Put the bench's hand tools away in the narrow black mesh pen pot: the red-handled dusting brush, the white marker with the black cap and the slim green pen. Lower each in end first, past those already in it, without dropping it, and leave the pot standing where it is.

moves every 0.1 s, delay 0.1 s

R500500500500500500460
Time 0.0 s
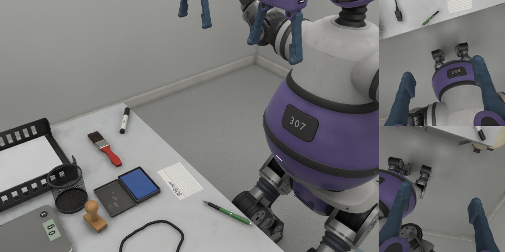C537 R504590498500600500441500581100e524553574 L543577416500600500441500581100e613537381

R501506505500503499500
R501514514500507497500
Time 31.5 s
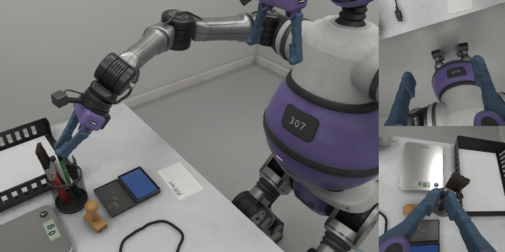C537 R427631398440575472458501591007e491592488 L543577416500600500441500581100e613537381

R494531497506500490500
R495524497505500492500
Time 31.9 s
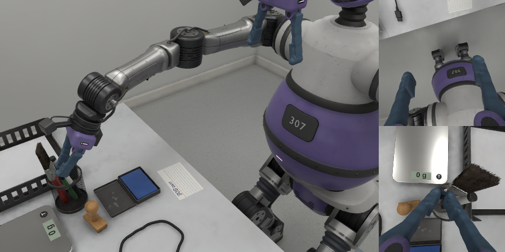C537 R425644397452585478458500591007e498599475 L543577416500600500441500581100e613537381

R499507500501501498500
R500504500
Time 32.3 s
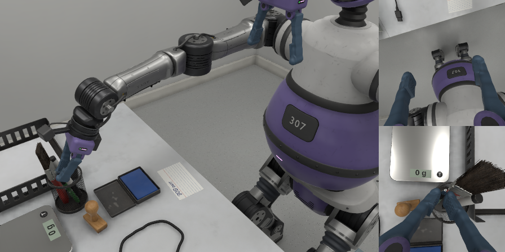C537 R425647397453586479459500591007e504601468 L543577416500600500441500581100e613537381

R500501500500500500518
hold
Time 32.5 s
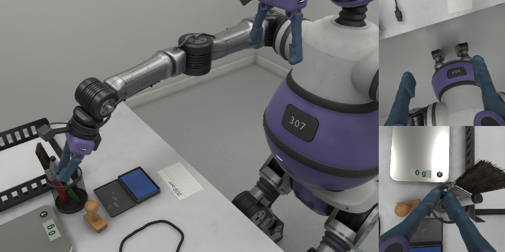C537 R425647397453586479459500591007e504601468 L543577416500600500441500581100e613537381

hold
hold
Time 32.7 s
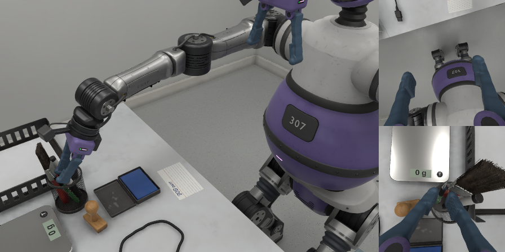C537 R425647397453586479459500591024e504601468 L543577416500600500441500581100e613537381

hold
hold
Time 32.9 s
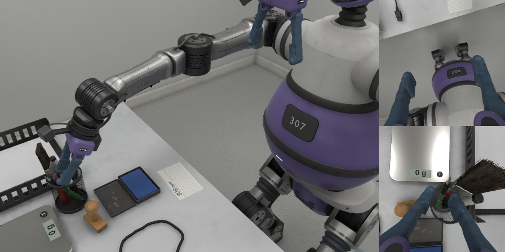C537 R425647397453586479459500591025e504602468 L543577416500600500441500581100e613537381

R502497501
R508493504
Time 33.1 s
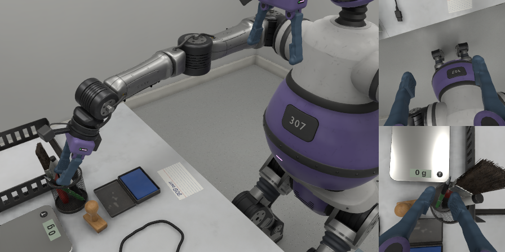C537 R425647397454586479459500591025e504602468 L543577416500600500441500581100e613537381

R512490507
R517486509
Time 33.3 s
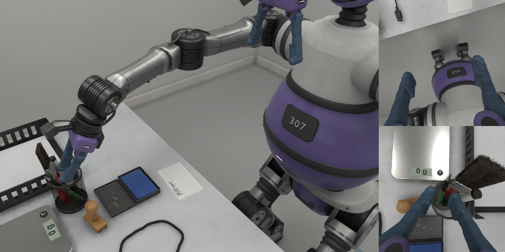C537 R427645398453586479459499591025e499600474 L543577416500600500441500581100e613537380

R524478511
R530472514501500500540
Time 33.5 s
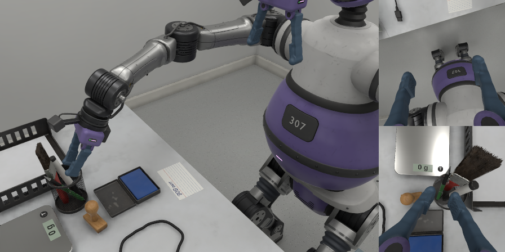C537 R431641400453586479459499591025e494598481 L543577416500600500441500581100e613537380

R531468516501500499540
R530467515500500499540
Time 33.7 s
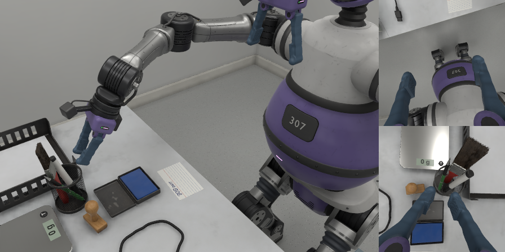C537 R438635403453586480459499591025e491594489 L543577416500600500441500581100e613537380

R528468513500500499540
R524473511500500499526
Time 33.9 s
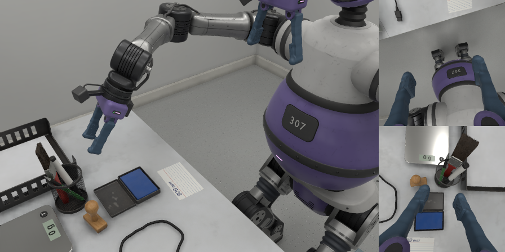C537 R445627407453586479459499591057e489589495 L543577416500600500441500581100e613537380

R518479508
R512487505
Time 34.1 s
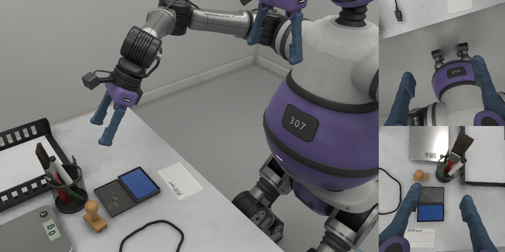C537 R450622409453586479459500591070e488586498 L543577416500600500441500581100e613537380

hold
R501499500
